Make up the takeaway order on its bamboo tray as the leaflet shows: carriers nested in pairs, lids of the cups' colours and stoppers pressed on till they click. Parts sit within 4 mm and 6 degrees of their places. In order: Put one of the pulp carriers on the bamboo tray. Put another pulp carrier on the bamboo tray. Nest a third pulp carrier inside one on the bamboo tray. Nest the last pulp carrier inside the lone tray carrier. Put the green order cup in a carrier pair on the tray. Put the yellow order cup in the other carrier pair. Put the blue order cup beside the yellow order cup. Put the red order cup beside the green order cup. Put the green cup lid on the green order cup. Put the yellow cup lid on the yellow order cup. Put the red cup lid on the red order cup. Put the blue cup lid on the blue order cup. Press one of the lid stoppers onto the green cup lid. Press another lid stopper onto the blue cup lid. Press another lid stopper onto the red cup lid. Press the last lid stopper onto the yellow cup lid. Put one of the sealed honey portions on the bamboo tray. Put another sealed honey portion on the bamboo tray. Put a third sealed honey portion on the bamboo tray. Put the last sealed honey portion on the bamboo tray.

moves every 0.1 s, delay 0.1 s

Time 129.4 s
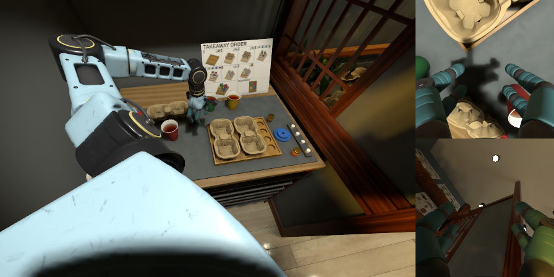C555 R597518233486406532563467429085t518450631i519550631m481550631r481450631e547617200 L482627369500600500447500415055t519536631i519464630m481464630r481536631e423541328 E551555

L421499548501545500500
L422499547501544500500
L427499543501541501500
L441499535501534501500
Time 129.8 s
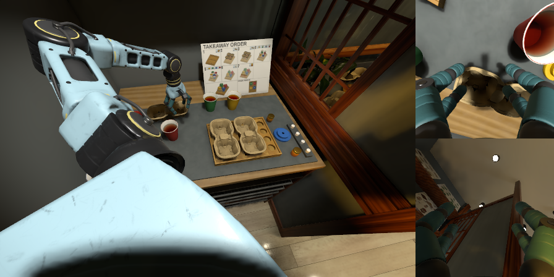C555 R597518233486406532563467430085t518450631i519550631m481550631r481450631e547617200 L460627382501600499417500445055t519536631i519464630m481464630r481536631e421538326 E551555

L458500524501525501500
L476500513501515501500
hold
L496499501
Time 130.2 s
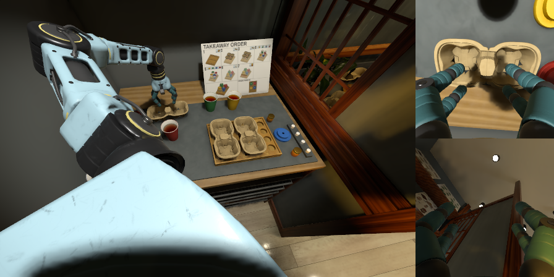C555 R597518233486406532563467430085t518450631i519550631m481550631r481450631e547617200 L444627392500600500404500474055t519536631i519464630m481464630r481536631e421540326 E551555

hold
hold
hold
L500506500
L500515501
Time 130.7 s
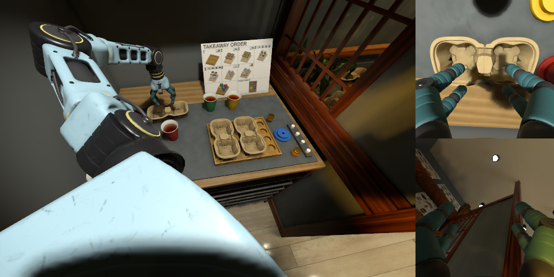C555 R597518233486406532563467429085t518450631i519550631m481550631r481450631e547617200 L443627393500600500403500475055t519536631i519464630m481464630r481536631e421540326 E551555

L500529500500501500500
L500540500
L500542499
L500538498500500500500
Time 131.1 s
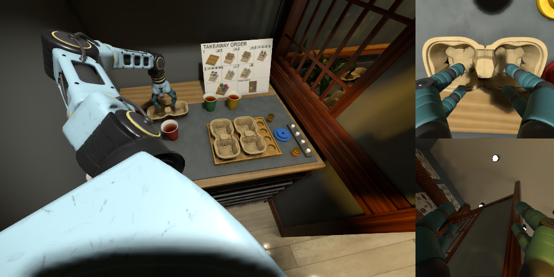C555 R597518233486406532563467429085t518450631i519550631m481550631r481450631e547617200 L443637393500600500403500476055t519536631i519464630m481464630r481536631e423546329 E551555

L500528498
L500518498
hold
L500504498
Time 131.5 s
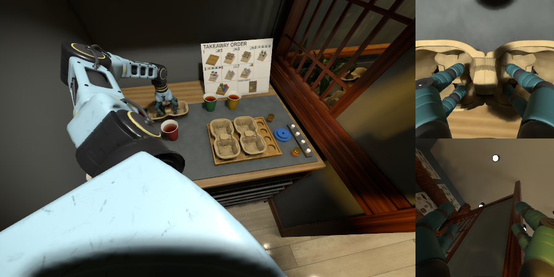C555 R597518233486406532563467429085t518450631i519550631m481550631r481450631e547617200 L443646393500600500403500476055t519536631i519464630m481464630r481536631e425551330 E551555

hold
Lt500494500i500506500m500506500r500494500
Lt500488500i500512500m500512500r500488500
Lt500488500r500488500
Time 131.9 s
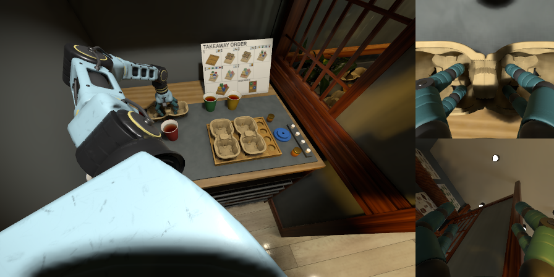C555 R597518233486406532563467429085t518450631i519550631m481550631r481450631e547617200 L443647393500600500403500476051t519533631i519466631m481466630r481534631e425551330 E551555

Lt500488500i500511500m500512500r500488500
Lt500499500i500501500m500501500r500498500
Lt500497499i500506499m500505499r500495499
Lt500494498i500511497m500510497r500490497
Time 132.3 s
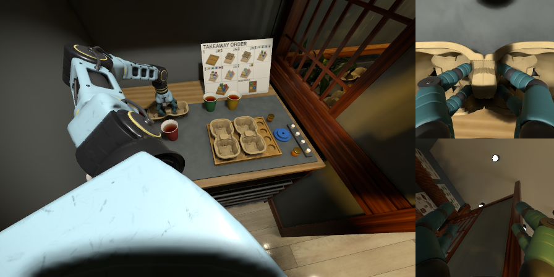C555 R597518233486406532563467429085t518450631i519550631m481550631r481450631e547617200 L443647393500600500403500476032t519524630i519475630m481476630r481524631e425551330 E551555

Lt500492497i500513496m500513496r500488496
Lt500493498m500512497
Lm500511497
Li500511497
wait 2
L500490499
L501479498500499500500
L506460496500497500500
L513444493500494500500
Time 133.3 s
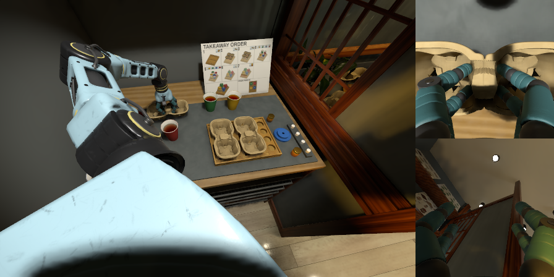C555 R597518233486406532563467429085t518450631i519550631m481550631r481450631e547617200 L443643393500600500403500475032t519524630i519475630m481476630r481524631e424550330 E551555

L528436487500489500500
L543437481500483500500
L559449475500476500500
L570464470500471500500
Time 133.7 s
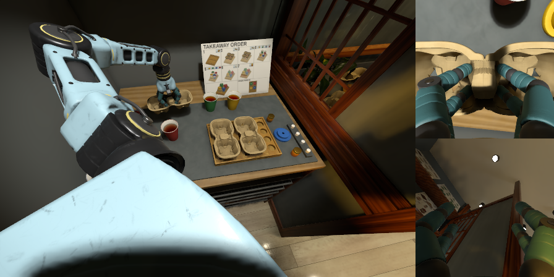C555 R597518233486406531563467429085t518450631i519550631m481550631r481450631e547617200 L455623388500600500409500460032t519524630i519475630m481476630r481524631e421539326 E551555

L578480467500468500500
L581492466500466500500
L582499465500466499500
L582502465500466499500
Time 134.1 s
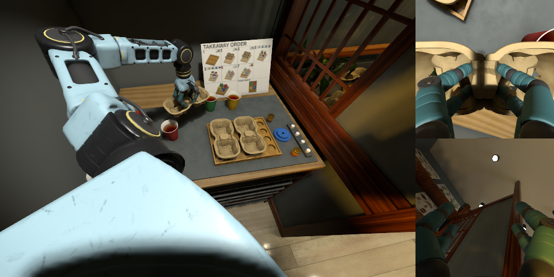C555 R597518233486406531563467429085t518450631i519550631m481550631r481450631e546617200 L480618378499600500428499430032t519524630i519475630m481476630r481524631e424545330 E551555

L583504465500466499500
L583504465501465499500
L583505465501465499500
L583505464501465499500
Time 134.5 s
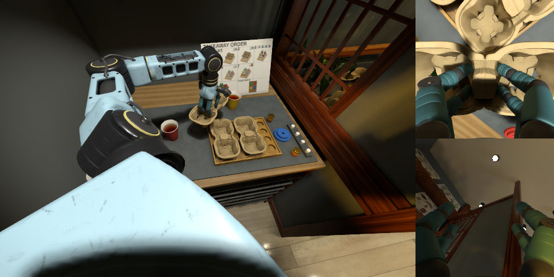C555 R597518233486406532563467429085t518450631i519550631m481550631r481450631e546617200 L506620368499600500459499409032t519524630i519475630m481476630r481524631e437565336 E551555

L583505464501466499500
L583505464501466499500e574536503
L580508466501467500500e573528498
L573512468501470500500
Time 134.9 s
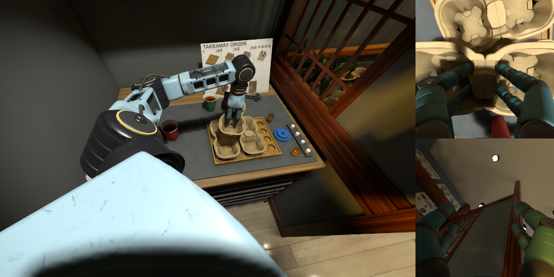C555 R596518233486406531563467429085t518450631i519550631m481550631r481450631e546617200 L532622358499600499496499400032t519524630i519475630m481476630r481524631e460578338 E551555

L555516475501478499500
L535517483501486499500
L517514491501492499500
hold
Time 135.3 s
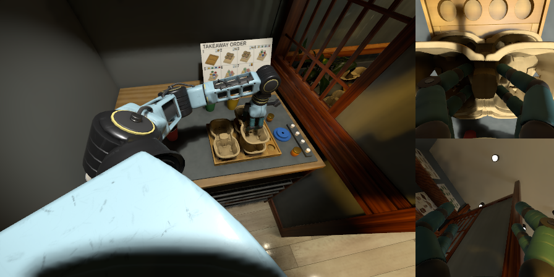C555 R596518233486406531563467429085t518450631i519550631m481550631r481450631e546617200 L547627352499600500516500401032t519524630i519475630m481476630r481524631e473582336 E551555

hold
hold
hold
hold
L499505499
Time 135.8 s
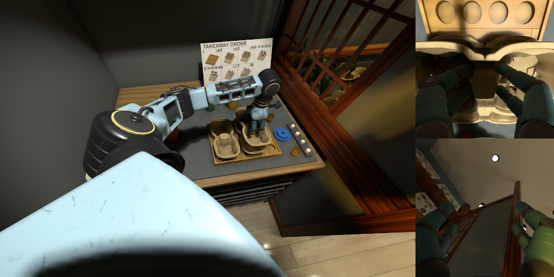C555 R596518233486406531563467429085t518450631i519550631m481550631r481450631e546617200 L548628351500600500517500402032t519524630i519475630m481476630r481524631e473583335 E551555

L499513499500500499500
L499525499
L499534499
L499534499
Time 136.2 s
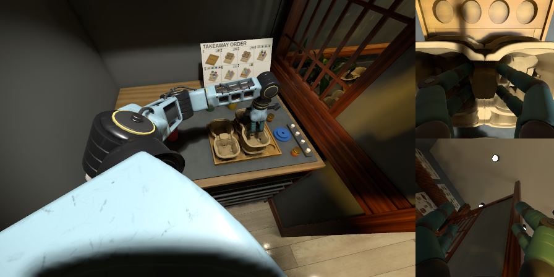C555 R596518233486406531563467429085t518450631i519550631m481550631r481450631e546617200 L548633352500600500517500402032t519524630i519475630m481476630r481524631e473585334 E551555

L499529499
L499519499
L499512499
L499506499
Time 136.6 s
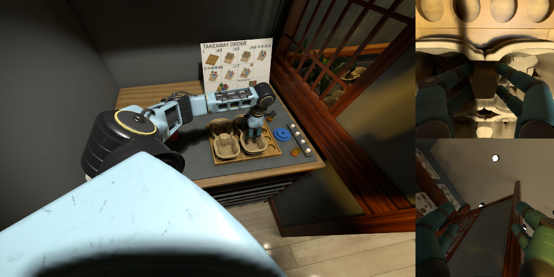C555 R596518233486406532563467429085t518450631i519550631m481550631r481450631e546617200 L547642352500600500517500402032t519524630i519475630m481476630r481524631e473587333 E551555

Lt500495499i500509498m500508498r500492498
Lt500498499i500503499m500503499r500497499
L500500499t500501500i500499500m500499500r500501500
Lt500503500i500497500m500497500r500503500
Lt500505500i500495500m500495500r500505500
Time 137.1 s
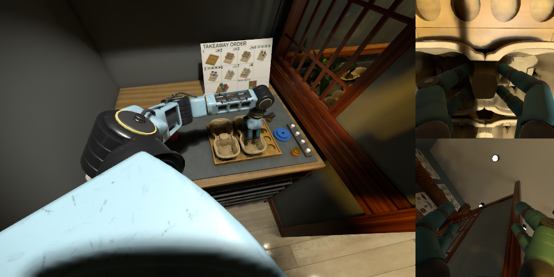C555 R596518233486406531563467429085t518450631i519550631m481550631r481450631e546617200 L547643352500600500517500402035t519525630i519474631m481474630r481526631e473587333 E551555

Lt500508500i500492500m500492500r500508500
Li500494500m500494500
Lt500504501m500496501
Lr500502501
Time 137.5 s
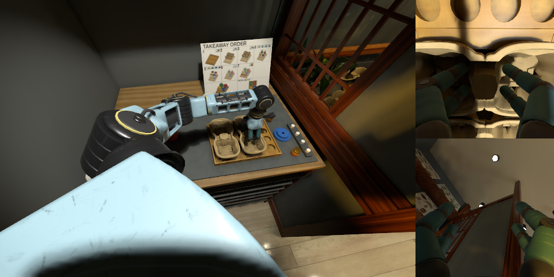C555 R596518233486406531563467429085t518450631i519550631m481550631r481450631e546617200 L547643352500600500517500402050t519533631i519467631m481467631r481533631e473587333 E551555

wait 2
L499490499
L499480499t500506500i500494501m500494500r500506500
L499465500t500518500i500482501m500482500r500517500
L496455503t500518500i500482501m500482500r500518500
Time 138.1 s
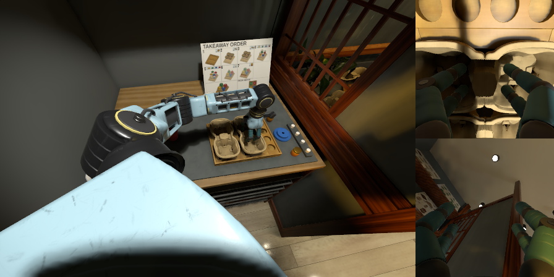C555 R596518233486406532563467429085t518450631i519550631m481550631r481450631e546617200 L547640351501600500517500401055t519536631i519465631m481464631r481536632e472586334 E551555

L486455516
L473461531i500493499r500507499
L459472547e475479512
L450480558499501501500e470477511
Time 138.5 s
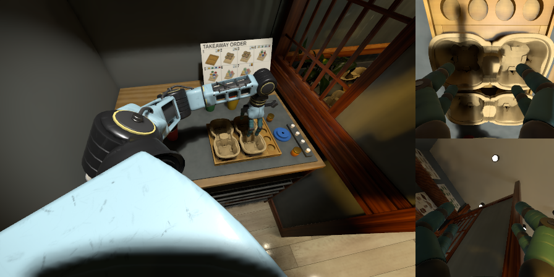C555 R596518233486406531563467429085t518450631i519550631m481550631r481450631e546617200 L542627358501600500517500401087t519552631i519449631m481449631r481552631e467581337 E551555

L444485565
L442487568
L441488569
L442488568
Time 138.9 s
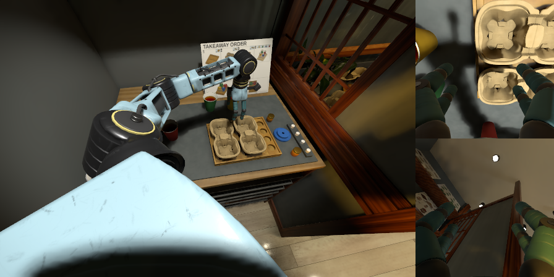C555 R596518233486406532563467429085t518450631i519550631m481550631r481450631e546617200 L526622378500600499516499401088t519552631i519448631m481448631r481552631e459574339 E551555

L443489566
L447489561
L457491549
L468494534
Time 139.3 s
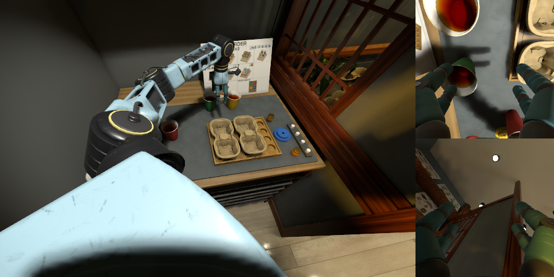C555 R596518233486406532563467429085t518450631i519550631m481550631r481450631e546617200 L508619399501600498516498401088t519552631i519448631m481448631r481552631e459569341 E551555

L482496519
hold
L497499502
hold
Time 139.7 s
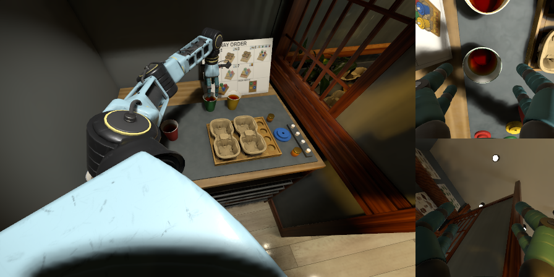C555 R596518233486406532563467429085t518450631i519550631m481550631r481450631e546617200 L502618406500600499516499401088t519552631i519448631m481448631r481552631e461568341 E551555

hold
hold
L499505499501501500500
L499513500
L499526500
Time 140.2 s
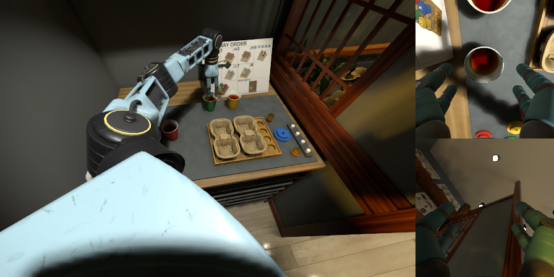C555 R596518233486406532563467429085t518450631i519550631m481550631r481450631e546617200 L501619406500600500516500401088t519552631i519448631m481448631r481552631e461568341 E551555

L499536500
L499537499
L499533498
L500524498
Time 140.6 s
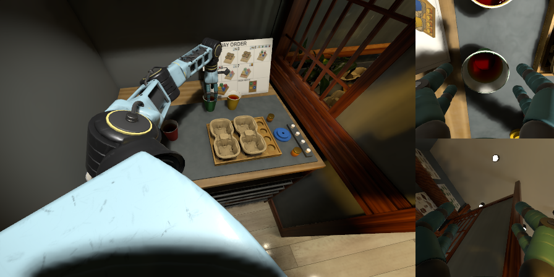C555 R596518233486406532563467429085t518450631i519550631m481550631r481450631e546617200 L501630407500600500516500401088t519552631i519448631m481448631r481552631e463572340 E551555

L500516498
hold
L500503498
hold
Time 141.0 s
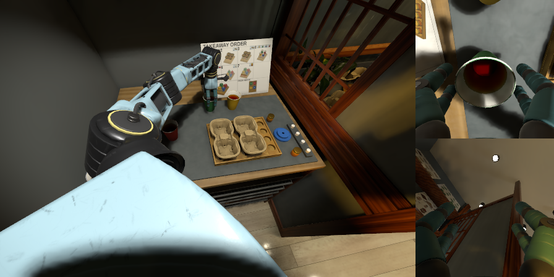C555 R596518233486406532563467429085t518450631i519550631m481550631r481450631e546617200 L501635407500600500516500401088t519552631i519448631m481448631r481552631e463573340 E551555

Lt500495500i500506500m500505500r500494500
Lt500489500i500512500m500511500r500488500
Lt500489500i500512500m500511500r500488500
Lt500489500i500512500m500511500r500488500
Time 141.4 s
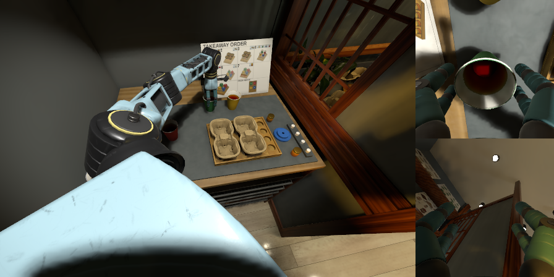C555 R596518233486406532563467429085t518450631i519550631m481550631r481450631e546617200 L501635407500600500516500401074t519545631i519454631m481454631r481546631e463574340 E551555

Lt500489500i500512500m500511500r500488500
Lt500489500i500512500m500511500r500488500
Lt500500499i500502500m500501500r500499500
Lt500496499i500508499m500507499r500493499
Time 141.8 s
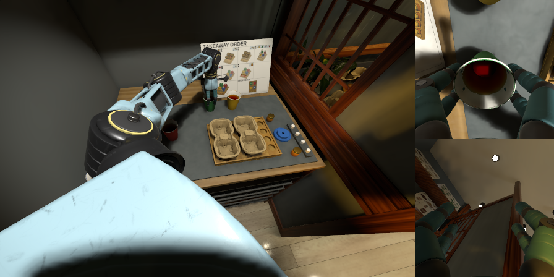C555 R596518233486406532563467429085t518450631i519550631m481550631r481450631e546617200 L501635407500600500516500401059t519537632i519462631m481462632r481538631e463574340 E551555

Lt500492499i500515498m500514498r500486498
Lt500488498i500519497m500518497r500482497
hold
Li500517498
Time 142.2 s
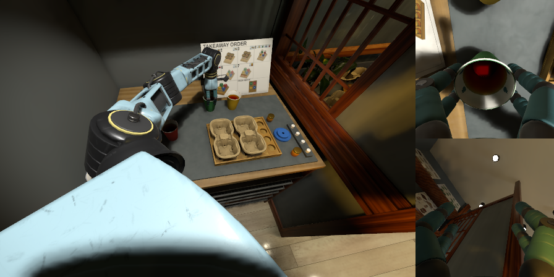C555 R596518233486406532563467429085t518450631i519550631m481550631r481450631e546617200 L501635407500600500516500401058t519537631i519463631m481463631r481537631e463574340 E551555

hold
Lt499490499
hold
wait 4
L499497498
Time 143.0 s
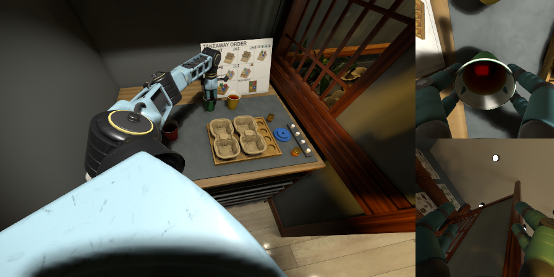C555 R596518233486406532563467429085t518450631i519550631m481550631r481450631e546617200 L501635407500600500516500401057t519537631i519463631m481463631r481537631e463574340 E551555

hold
hold
L500498498
hold
